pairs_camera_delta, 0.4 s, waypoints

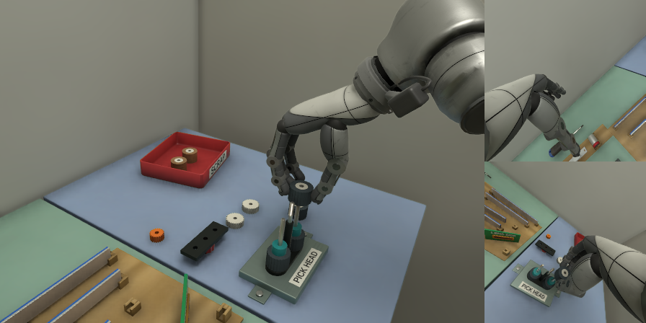R 79 35 484, -5 88 47, -85 -29 44, 24, tips 15 31 134, 25 72 135, 6 72 135, -11 67 131. L -333 15 186, -5 88 47, 74 35 -58, 104, tips 9 10 133, 25 -112 135, 6 -113 135, -11 -113 131. Base. Camera 1220, 5 -88 -48

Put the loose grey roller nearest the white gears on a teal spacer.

R: position x=-1 y=+6 z=+3 grip=-15 thumb thumb_x=-1 thumb_y=+10 thumb_z=-3 index index_x=-1 index_y=-6 index_z=-2 middle middle_x=+1 middle_y=-3 middle_z=-2 | L: position x=+0 y=+0 z=+0 | base forward=+0 left=+0 turn_left=+0.0
